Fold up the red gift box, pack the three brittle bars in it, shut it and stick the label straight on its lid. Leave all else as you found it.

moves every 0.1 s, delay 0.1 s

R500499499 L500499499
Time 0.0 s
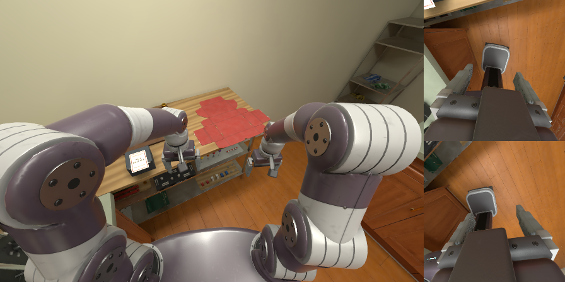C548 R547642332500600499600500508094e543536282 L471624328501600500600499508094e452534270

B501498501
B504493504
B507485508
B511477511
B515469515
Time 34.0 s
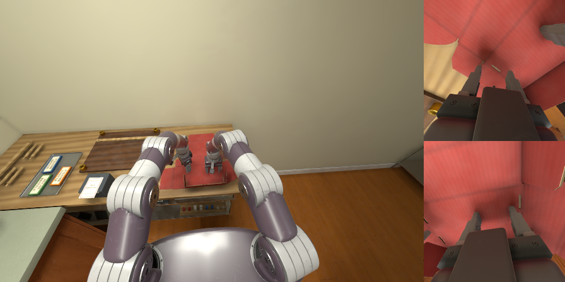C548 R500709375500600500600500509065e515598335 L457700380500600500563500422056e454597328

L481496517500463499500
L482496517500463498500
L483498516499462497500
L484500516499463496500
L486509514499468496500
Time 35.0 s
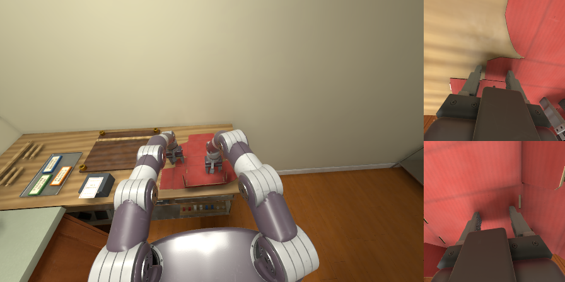C548 R500709375500600500600500509065e515598335 L443706392508600500599492510056e443614333

hold
hold
L507502501
L513500501500500499500
L512498500
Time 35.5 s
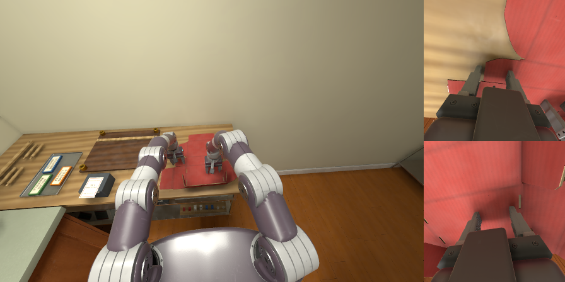C548 R501709376500600500600500509065e515598335 L445707393507600501599493510057e444615333

L506494500
L507486500
L510478501
L518472502500500499497
L526471503
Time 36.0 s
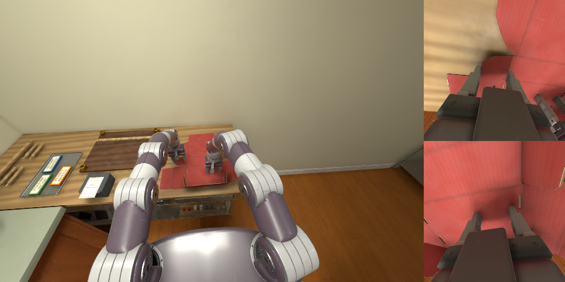C548 R501709376500600500600500509065e515598335 L448701393507600501599493510058e446610333

L534477504
L539486504500500498500
L541497504501500495500
L541508505502500492500
L537520504501500488500
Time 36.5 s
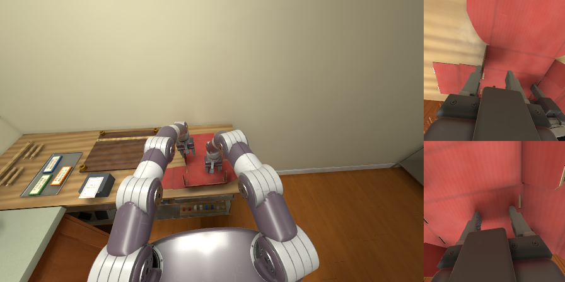C547 R500709376500600500600500509065e515598335 L464690395509600502599491511054e453602333

L532530504501501484500
L522534503501501485500
R501512498 L513523501502500489500
L501507489500500497500
L490491476499500504503
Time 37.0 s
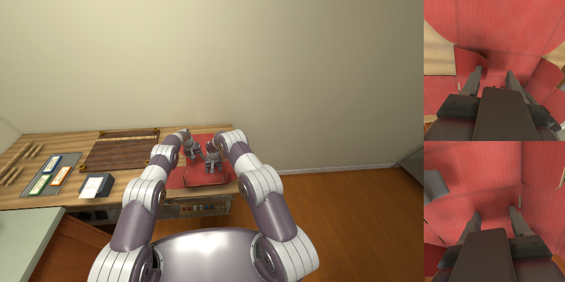C548 R500709375500600500600500509065e515597334 L476702394529596504595471510055e455613333

L483485465499500508500
L477488459499501509500
L466493464498501507500
L455496474498501506508
L447499482498500505500
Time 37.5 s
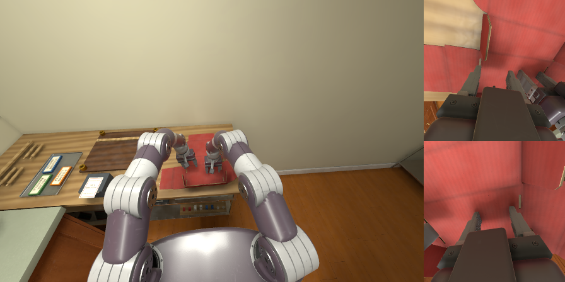C548 R500709376500600500600500509065e514598335 L463696378517599502598483511066e452593328

L445500485499500505507
L444501485499500504500
L447502485499500504506
L456511486499500504500
L468521490499500503503
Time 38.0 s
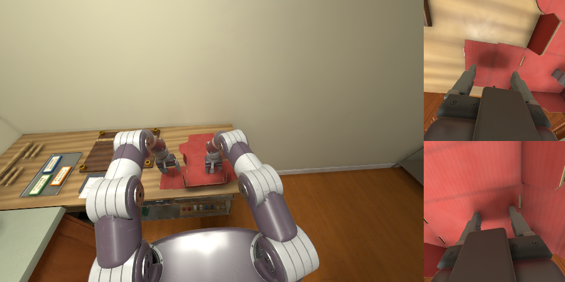C548 R500709375500600500600500509065e515598335 L436697370510599502599490511079e438587325

L482525495
L493521499
L499515500
L500509501
L501505501500500501500
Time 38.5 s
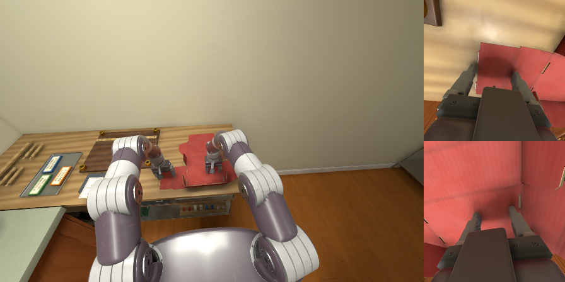C548 R500709375500600500600500509065e515597334 L430707367508600501599492511082e433595326

hold
L500502501
hold
L501502501
L506501502500501499500
L511500503
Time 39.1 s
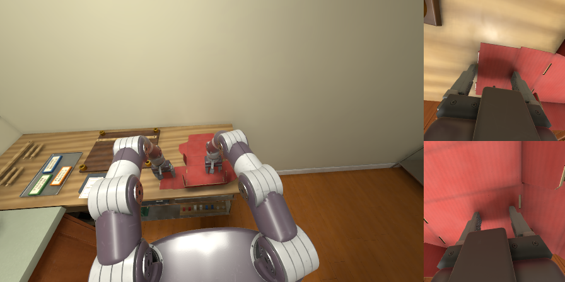C548 R500709376500600500600500509065e515598335 L430708368507600501599493511082e434595327

L509498503
L506494503
L507485503
L510477503
L516473504
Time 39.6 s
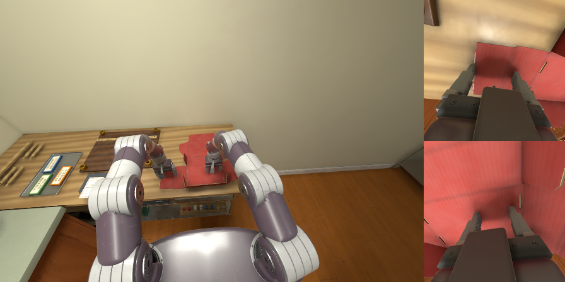C548 R501709375500600500600500509063e516597335 L432705368507600501599493511084e436593326

L517477504
L504496502
L488518500
L484530500
L490529500
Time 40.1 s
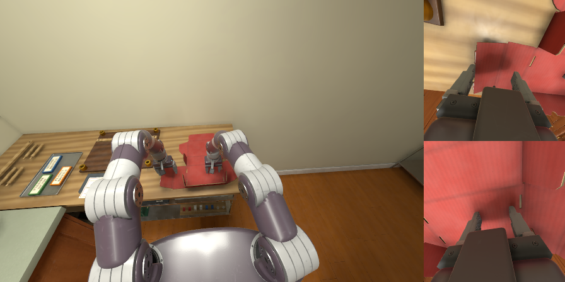C548 R500709376500600500600500509063e515598335 L433700368507600501599493510082e436589325

L500517500
L508503501
L511487502
L512474502
L521463503
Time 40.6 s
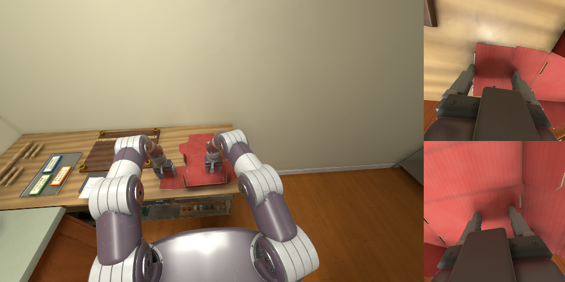C548 R501709375500600500600500509063e515598335 L432705368507600501599493510083e436594326

L529457504
L536457505
L539460505500500498490
L544467506500500495500
L548475506500500492488
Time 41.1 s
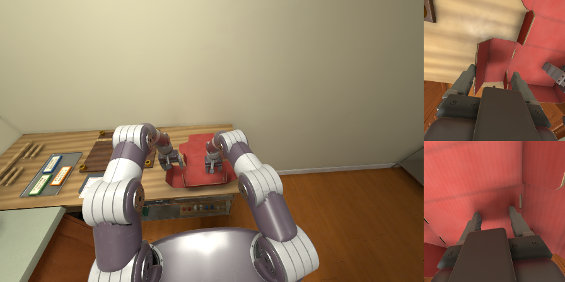C548 R500709376500600500600500509063e515598335 L446685370507600501599492510072e444578322

L552487507501500489500
L552499507501500487486
L544508506501500488500
L533510504501500491493
L520495503501500496500
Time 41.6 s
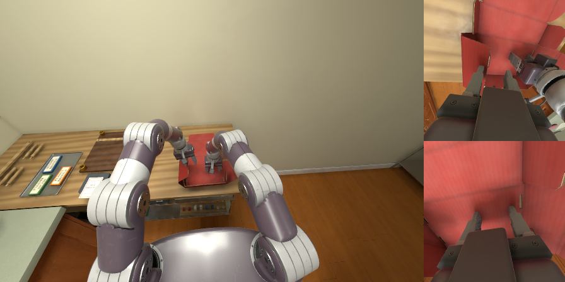C548 R500709376500600500600500509063e515598335 L470680372524597502596476510046e452577321

L512477502500500501500
L510466502499500506500
L511469504499502508503
L501489512501514508500
L487511520502528506511
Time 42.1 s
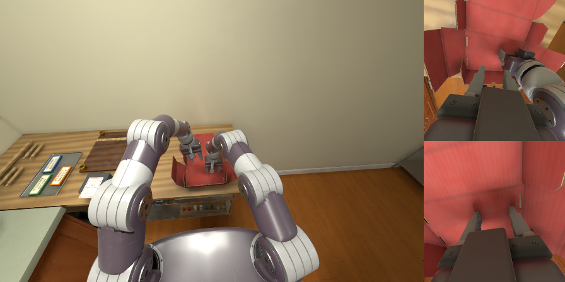C548 R500709376500600500600500509064e515598335 L478669373521598502597479509043e457571319

L478525526502537506500
L478529527503540506512
L480533526503541506500
L482536525504541506513
L483537523505541506500
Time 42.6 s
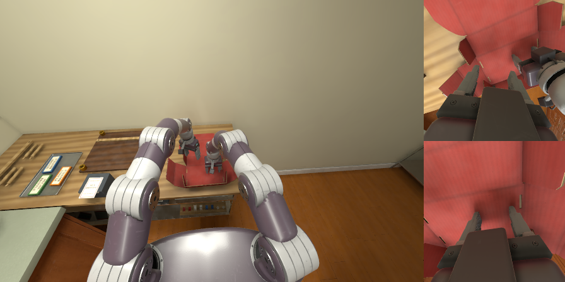C548 R500709375500600500600500509064e515597334 L469680385510600497586490450066e457588328

L483535521506541505511
L478531515505540504500
L474525509503538503504
L475518503501532502500
L480511500500524501500
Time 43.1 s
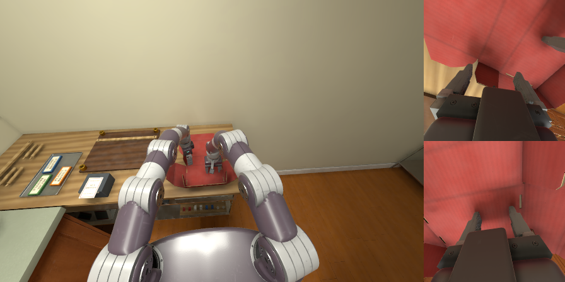C548 R500709375500600500600500509064e515597334 L459696393501600501532500405094e454607332

L488506500500513501500
hold
hold
hold
hold
hold
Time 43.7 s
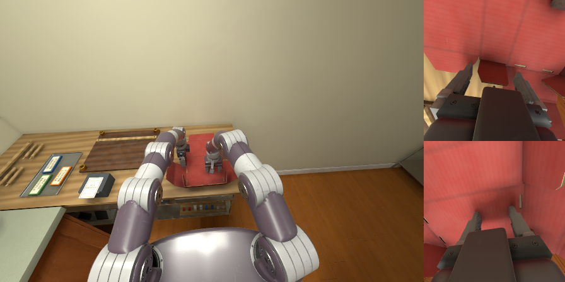C548 R500709375500600500600500509064e515598334 L453699394500600501510501401094e451609333

L501500499
hold
hold
hold
R501514498 L501500493
L501499486499500500500
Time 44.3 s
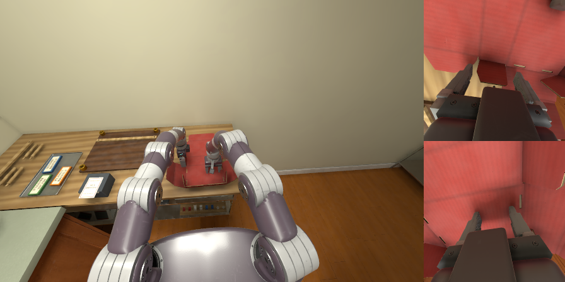C548 R500709375500600500600500509064e515598334 L453699393500600501510501401094e451609333

R501515498 L502493483
L502488482
L503487478497501499500
L503488475494502499500
L503489474491503499500
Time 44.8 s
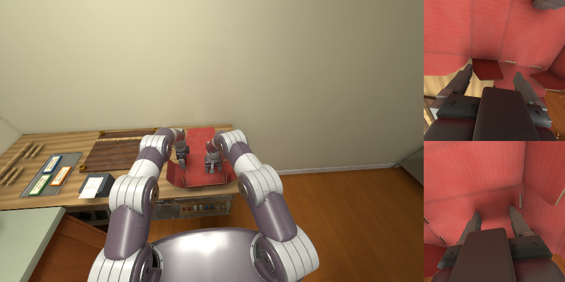C548 R500709375500600499600500509064e515598335 L454695386500600502510502401094e451596330

L504491473488504499500
L504495472488504499500
L504498472489503499500
L504503471491502499500
L504507473493502499500
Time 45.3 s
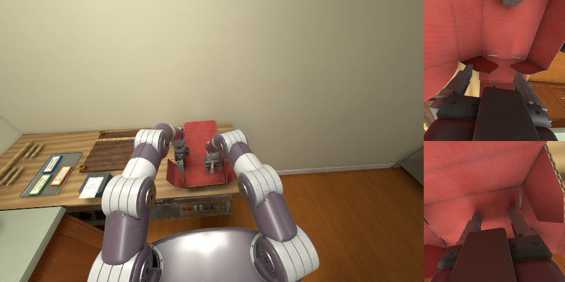C547 R500709376500600500600500509064e515598335 L455688375501600490505490401094e452588328

L503508479493502499500
L501508486494503499500
L501509493499504500500
L502511498504503500488
L504512501505499501500
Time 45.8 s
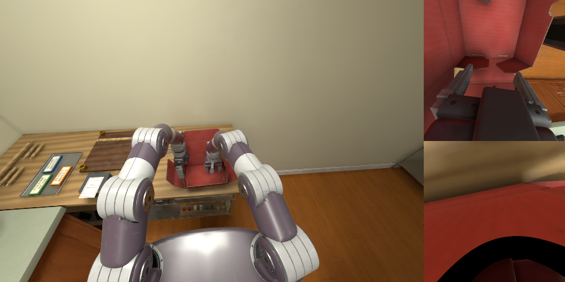C547 R500709376500600500600500509064e515598335 L456689367502599487500487401093e452584326

L504512502503495501481
L505512502504493501500
L505512502506491501473
L503513502505493500500
L502509503503496500500
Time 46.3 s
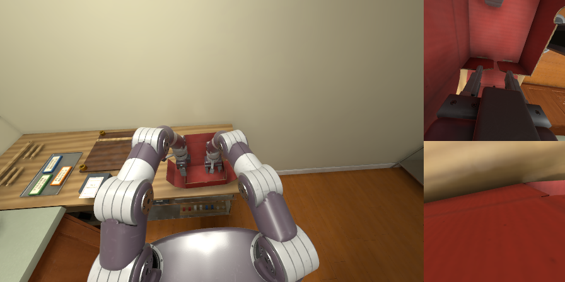C547 R500709376500600500600500509064e514598335 L458692368500600498509498400040e454583324

hold
L500508501
hold
hold
R502505498e500510500 Le501502506
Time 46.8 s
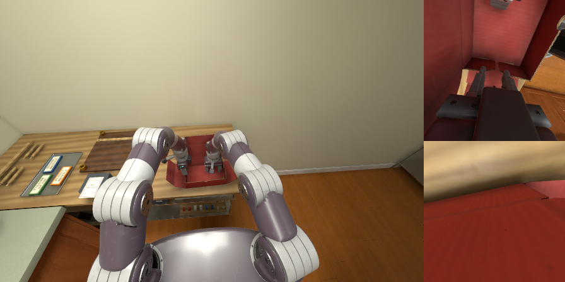C547 R500709376500600500600500509064e514598335 L459692369500600502513502401038e454583324

R502494498
R501476497
R500456497
R499443494
R503440492
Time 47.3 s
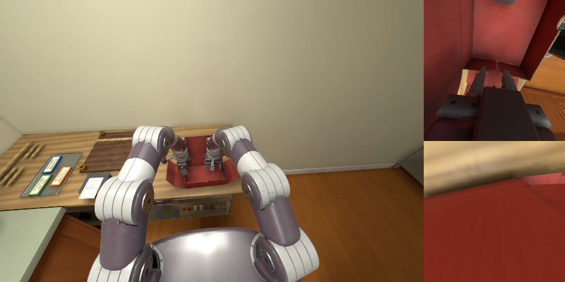C548 R500698374500600500600500509065e515591331 L459693368500600502512502401038e454582323

R522455489499500501500
R544475486499500503490
R556487484499500503500
R559489483499499503482
R559489484499499503500
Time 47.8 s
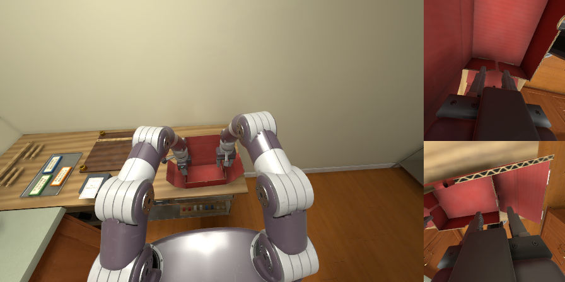C548 R518681367496600500599504509045e526571324 L458693368500600502513502401038e454582323

R560490487499499503490
R559495494499500503500
R556502501499500503483
R540515503499500502500
R522523502499499501500
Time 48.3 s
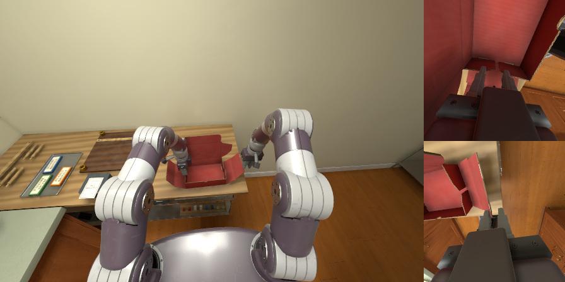C548 R547679364489599499599511510018e546566322 L458693368500600502513502401038e454582323

R508517501
R501506500500500500500
hold
hold
R500500500
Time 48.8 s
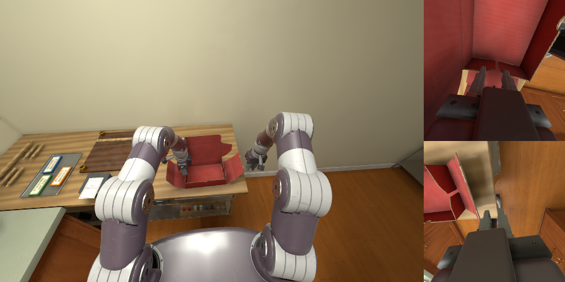C548 R550685364488599499599512511018e550571324 L458693368500600502513502401038e454582323

hold
R496505500499500503500
R491512501499500509500
R480515500498500517517
R466511498497499525500
R456505496497499527531
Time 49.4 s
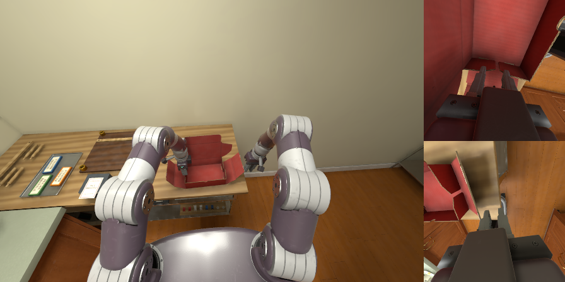C548 R546689364476597497596524510029e552576326 L458693368500600502513502401038e454582323

R452502495498500524500
R448505493498500518515
R450503494499500512500
R454505494500500506496
R460508495501500499500
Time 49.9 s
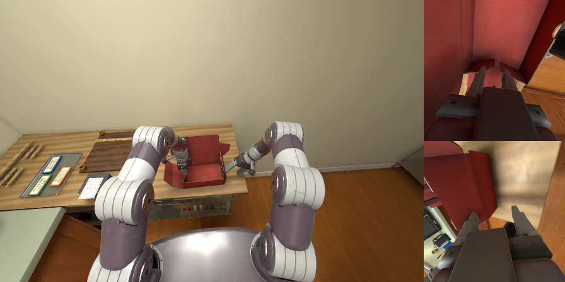C548 R523691361443582493582557509075e550584329 L458693369500600503512503401039e454582323

R471511496501500489483
R485515497502500479500
R497521498503500471495
R502525499504500468500
R503526500504500470495 L499508496
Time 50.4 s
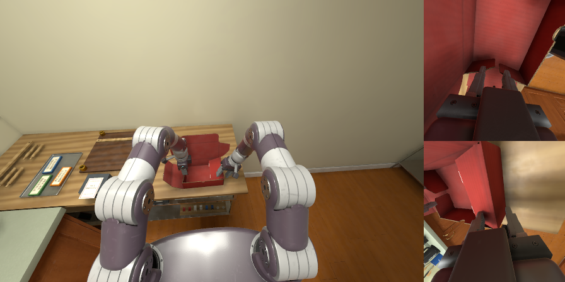C548 R512697360465593495593536510048e535582329 L459693369500600503512503401039e454582323

R502526501504500476500
R503520502503500483497
R507509502
R512502501501500496481
R514500500501500497500
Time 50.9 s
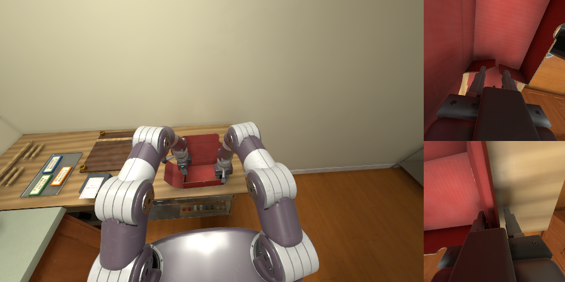C548 R514707361499600499599501511042e522587332 L459693369500600503512503401038e455582323

R512500499501500496490
R508502499500500497490
R505503499500500498490
R504503499499500498491
R503503499499500498492
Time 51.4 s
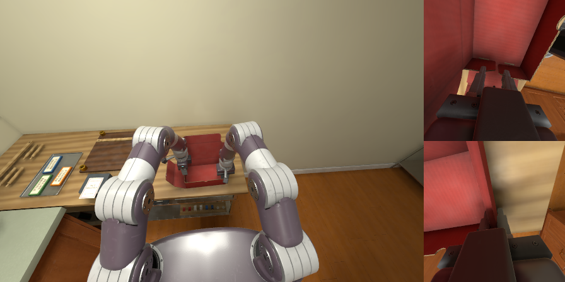C548 R517707361501600501599499511015e523586332 L459693369500600503512503401038e454582323

R502503499500500498493
R502503499500500498494
R502503499500500499494
hold
hold
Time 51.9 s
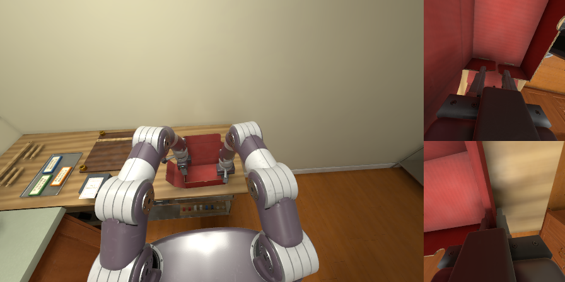C548 R517707361502600500599498511013e523586332 L459693369500600503512503401038e454582323

hold
R501503499500500498509
R500503499
R500504499
R500505499500500499509
R500506499
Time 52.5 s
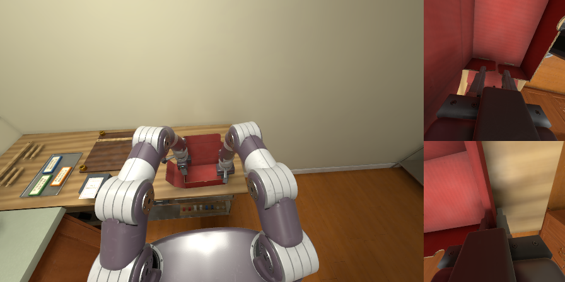C548 R517707361502600500599498511014e522586332 L458693369500600503513503401038e454582323

R499505500500500500509
R499505500
R500504500
R500503500
hold
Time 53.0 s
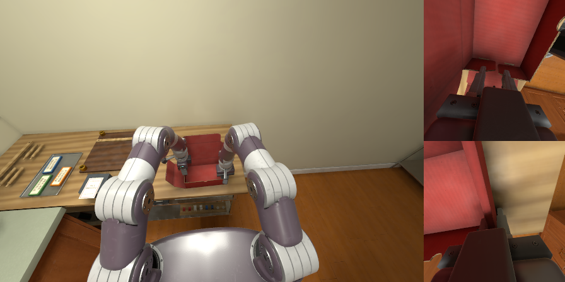C548 R516709361502600500599498511014e522588332 L458693369500600503513503401038e454582323

hold
hold
R499499500500499499510
R499497499
hold
hold
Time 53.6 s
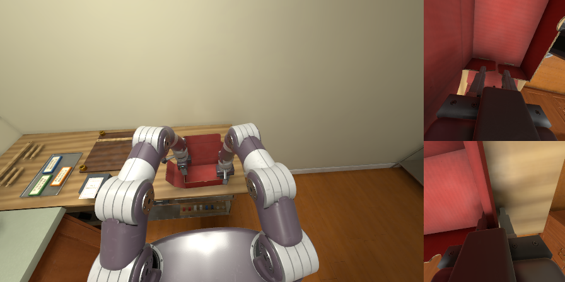C548 R516709361503600500599497511024e522588332 L458693369500600502513502401038e454582323

hold
hold
hold
R500489500
R500478500
R499466500500501500500
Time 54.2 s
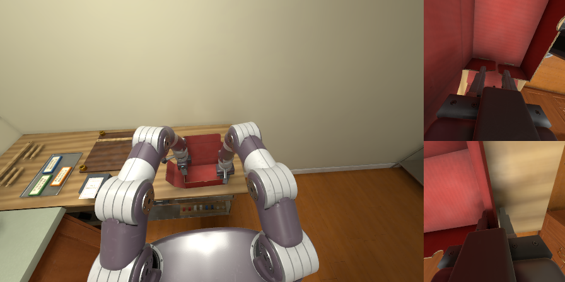C548 R517706361503600501599497511024e522586331 L458693369500600502513502401038e454582323

R499460500
R499461500
R499469500499500500500
R500482500
R500493500499500500475
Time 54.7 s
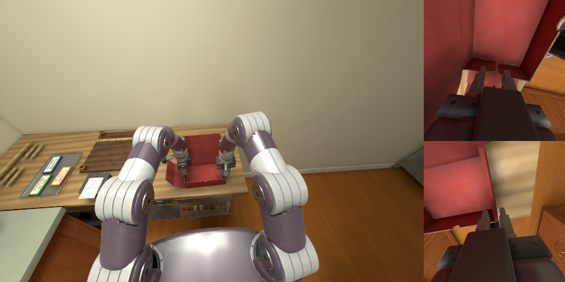C548 R516689361503600501599497511024e523572326 L458693369500600503513503401038e454582323

R500502500
R500507500
R500511500
R500512500
R500511500
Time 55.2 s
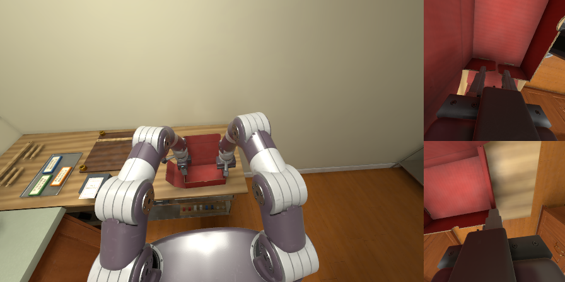C548 R516691361503600500599497511000e524573326 L458693369500600503513502401038e454582323

R500510500
R500510500
hold
hold
hold
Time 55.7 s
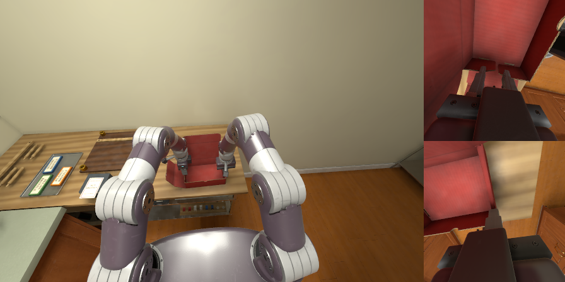C547 R516692362503600500599497511000e524575328 L459693369500600503512503401038e454582324

hold
L499498498
L499488498
L500477500
L500472500499497500500
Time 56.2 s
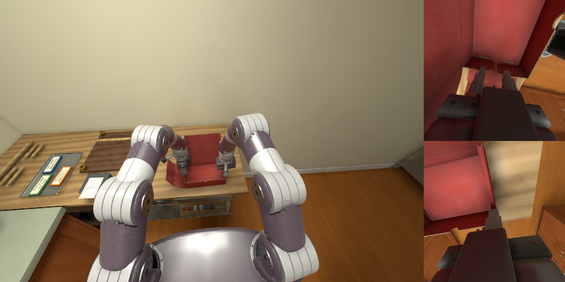C548 R517692361503600500599497511000e524574327 L458689368500600502512501401039e454581323

L490477492499484499500
L479484482498470498496
L473488477497462497500
L471489477497460497494
L470490479497460497500
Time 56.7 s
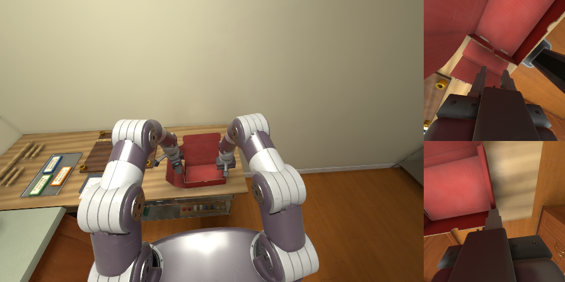C548 R517692361503600500599497511000e524575327 L450679361503600500553498415031e449570317

L468491482497461497496
L466495487497461497500
L465499492497460498496
L469506495497461498500
L475513497497463498494
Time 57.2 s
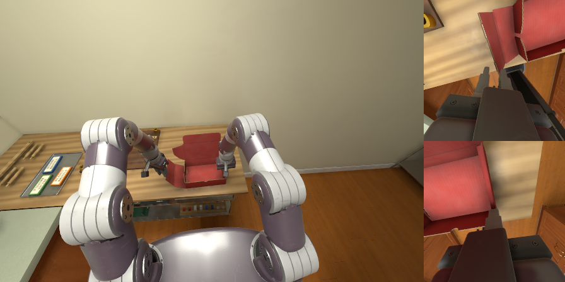C548 R517692361503600500599497511000e524575327 L433677354509600500595491470024e437565312

L485517499498469498500
L494517500499477499500
L499512500499487499500
hold
hold
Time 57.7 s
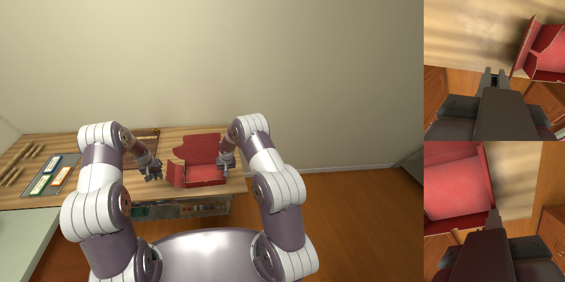C548 R517692361503600500599497511000e524574327 L427684353513599501598487513018e431570314

hold
hold
L510507502501500495500
L521514502501501488516
L530514503502501480500
L537509504503500473528
